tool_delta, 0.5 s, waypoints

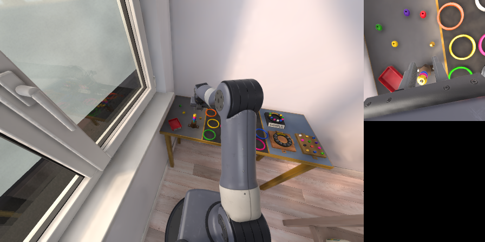R 115 581 620, 4 93 36, 99 1 -14, 34. Camera 733, 0 75 66, 100 0 0

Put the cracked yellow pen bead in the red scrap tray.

R472479471501516496500
